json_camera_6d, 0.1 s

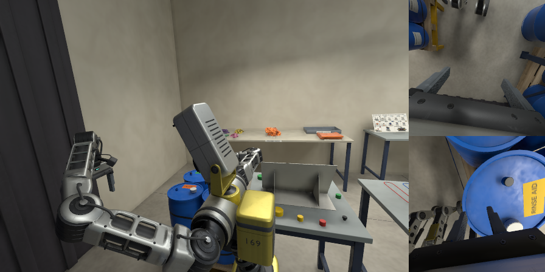R 51 371 1250, 8 97 21, 37 -23 90, 42. L -386 219 672, 7 97 21, -38 22 -90, 110. Base. Camera 712, -8 -97 -21
{"right": {"position": [0.051, 0.371, 1.250], "rotation": [-0.927, -0.007, 0.376, 0.367, -0.229, 0.901], "gripper": 0.042}, "left": {"position": [-0.386, 0.219, 0.672], "rotation": [0.922, 0.014, -0.388, -0.381, 0.224, -0.897], "gripper": 0.110}, "base": [0.000, 0.000, 0.000]}

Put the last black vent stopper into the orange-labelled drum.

{"right": {"position": [0.051, 0.371, 1.250], "rotation": [-0.927, -0.007, 0.376, 0.367, -0.229, 0.901], "gripper": 0.042}, "left": {"position": [-0.386, 0.219, 0.672], "rotation": [0.922, 0.015, -0.388, -0.381, 0.223, -0.897], "gripper": 0.110}, "base": [-0.066, 0.000, -0.004]}
